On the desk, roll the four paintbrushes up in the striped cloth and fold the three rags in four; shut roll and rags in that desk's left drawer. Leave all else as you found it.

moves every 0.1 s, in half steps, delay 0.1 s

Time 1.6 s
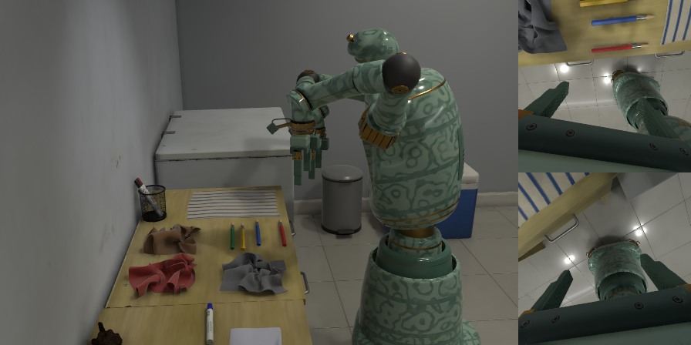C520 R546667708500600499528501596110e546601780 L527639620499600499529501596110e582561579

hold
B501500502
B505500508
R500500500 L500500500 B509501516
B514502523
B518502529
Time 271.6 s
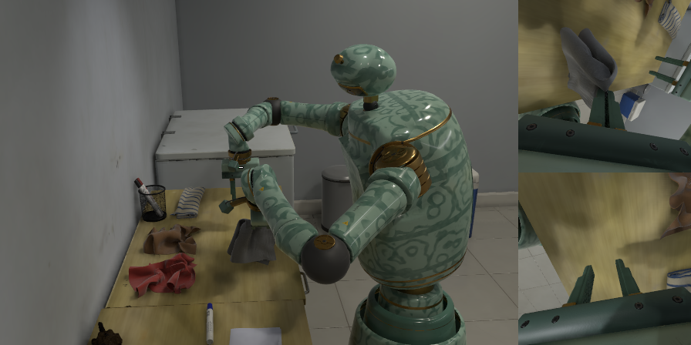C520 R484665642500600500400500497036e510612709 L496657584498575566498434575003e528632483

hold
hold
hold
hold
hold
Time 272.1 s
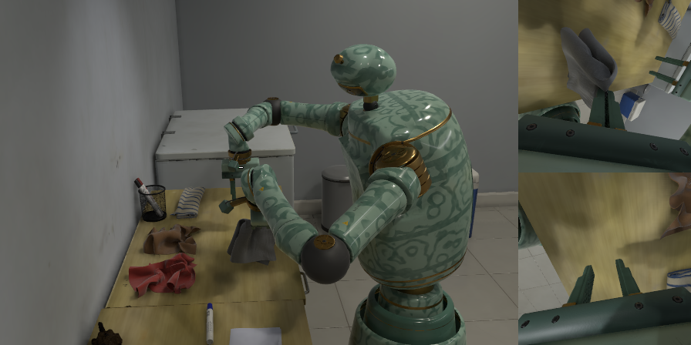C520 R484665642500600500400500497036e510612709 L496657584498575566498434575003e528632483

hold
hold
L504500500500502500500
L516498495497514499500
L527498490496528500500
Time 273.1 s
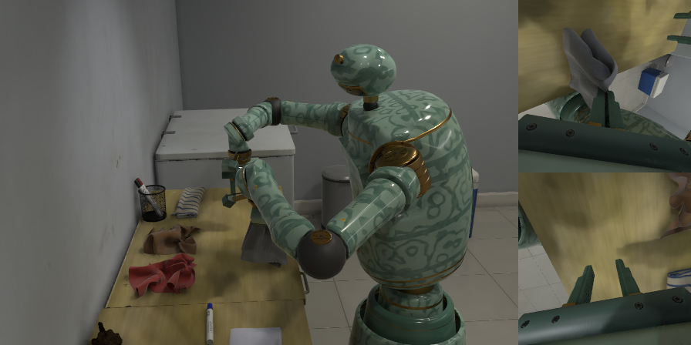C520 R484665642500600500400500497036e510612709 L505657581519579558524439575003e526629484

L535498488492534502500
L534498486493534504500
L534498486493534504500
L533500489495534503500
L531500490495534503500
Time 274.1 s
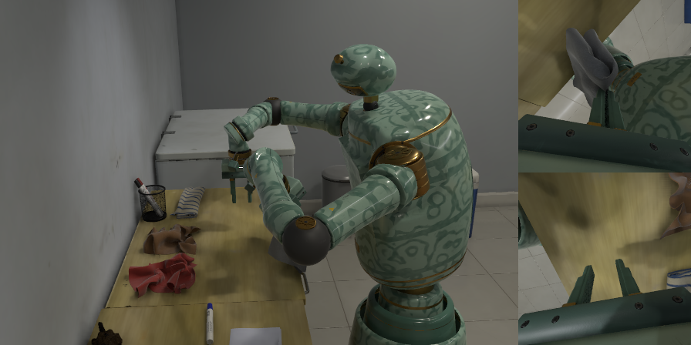C520 R484665642500600500400500497036e510612709 L522658575541587529570450550003e519625490

L529502489498532504500
L527502490498532504500
L528502492498534504500
L527504490499534506500
L527504490499532506500
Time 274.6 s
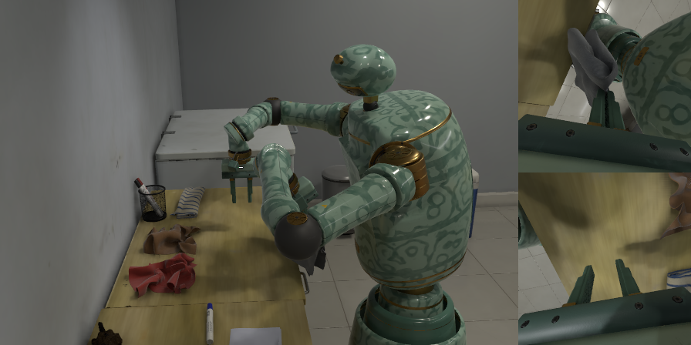C520 R484665642500600500400500497036e510612709 L529658572544589514585454527003e516624494

L525506491498528504500
L523510491499526503500
L518518491499520503500
L511528491499514503500
L506534491
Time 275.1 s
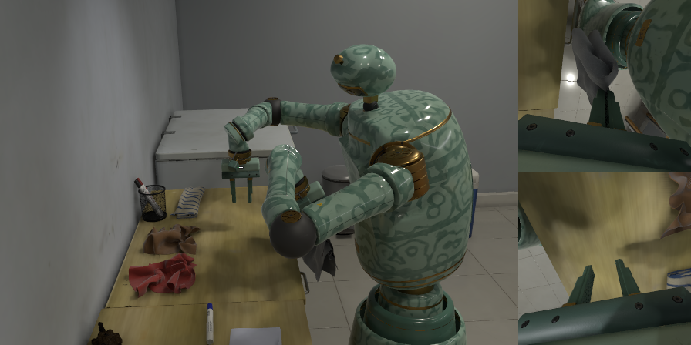C520 R484665642500600500400500497036e510612709 L535662570542591502590457506003e513625497

L505536492500504500500
L498534492e515534493
L490530492501502502500
L479524492
L469518491
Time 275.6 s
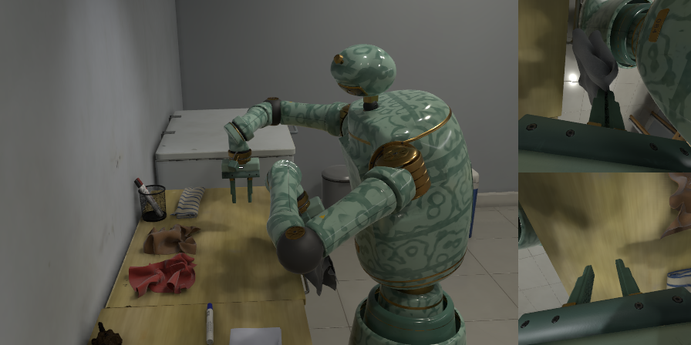C520 R484665642500600500400500497036e510612709 L534671568542591501591458503003e517633496

L458514493
L453510492
L450508491
L452506490
L453508492
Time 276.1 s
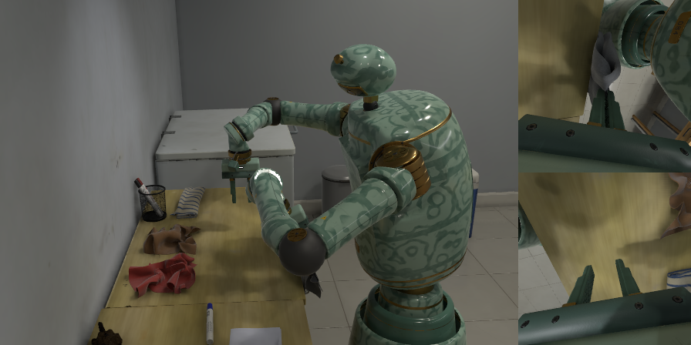C520 R484665642500600500400500497036e510612709 L522675565543590501590457503003e518633495

L451510493
L451512493e496510509
L452512494
L451514497
L450516498
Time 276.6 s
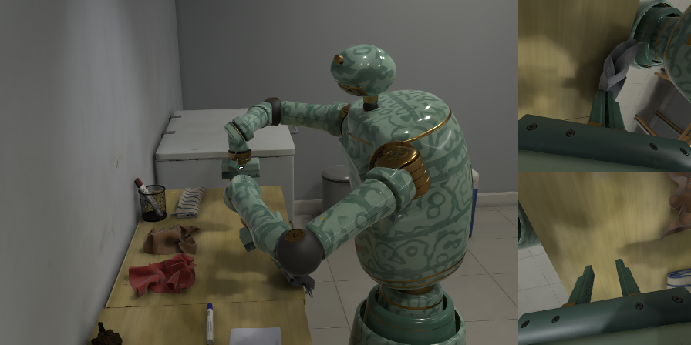C520 R484665642500600500400500497036e510612709 L508678563543590501590457503003e516634497

L449518497501500502500
L450516498
L451516497
L449516497
L449516497
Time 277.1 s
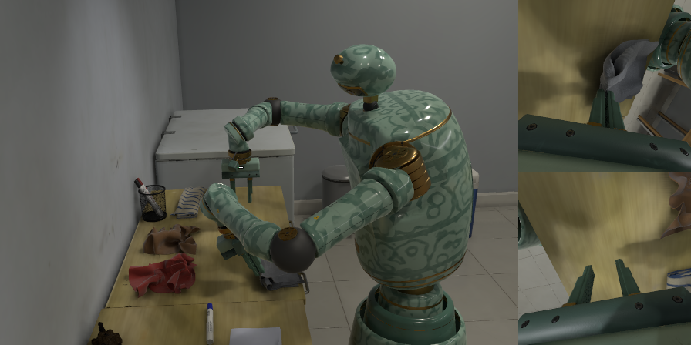C520 R484665642500600500400500497036e510612709 L494683562543590501590457503003e514636502

L454514498e491512527
L473508498
L492504498
L500500500
hold
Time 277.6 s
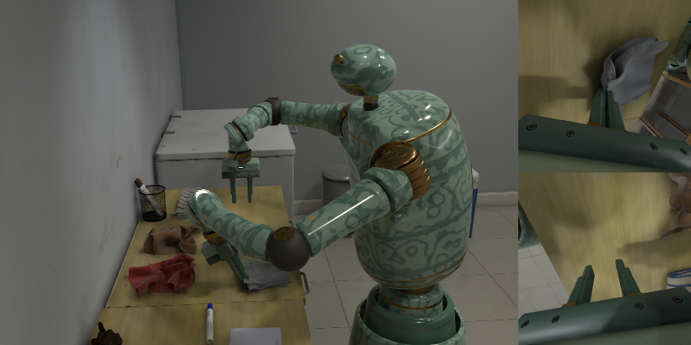C520 R484665642500600500400500497036e510612709 L486686561542591501590458503003e512637507

hold
L500500500500500504510
L497500499499500510509
L496500500501500513500
L494498501501500513503
L493500500499500514500
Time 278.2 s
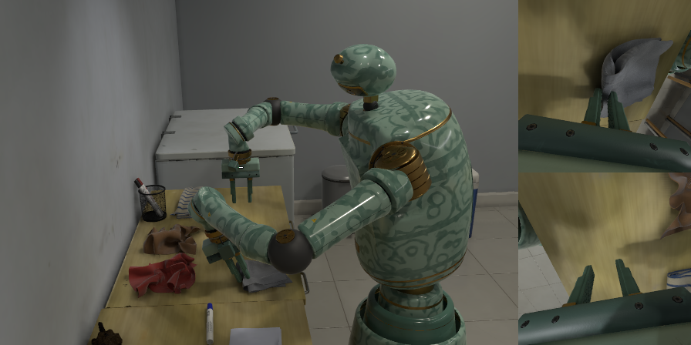C520 R484665642500600500400500497036e510612709 L485686561536593501593464503012e513638506

L493502500499500517503
R500498496 L490502499499500517500
R496498490 L490500499499500517503
R489500483 L488500500500500519500
R484500474 L488500500501500516500
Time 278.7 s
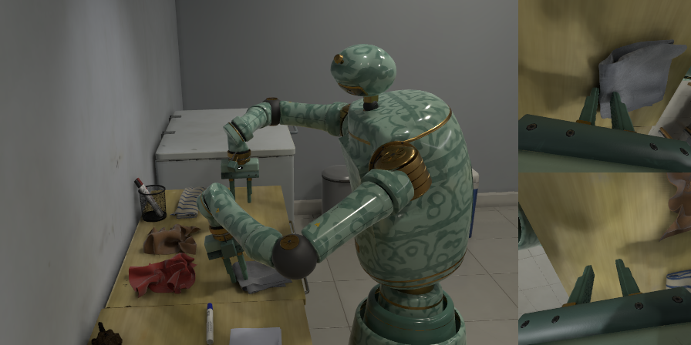C520 R483665640500600500400500497036e510612708 L482686561520598500598480504020e515640504

R482500467 L487500498499500514500
R480498463 L487500498499500514500
R480498463 L487500501499500514500
R479498462 L487498501501502513500
R479500462 L487496498500502512500
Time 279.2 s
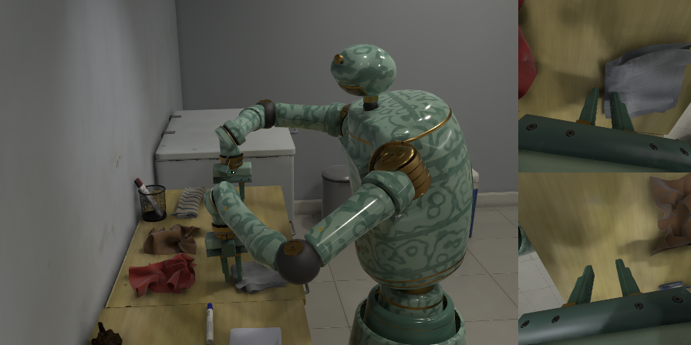C520 R478666631501600500400501497036e504612699 L479686561507600500600493503020e516643503

R479500462 L487492498499500510504
R480500463 L489482497e498498501
R478498464501500502497 L491474496500500504500
R477498463 L490470495
R479498462498500501500 L487470494
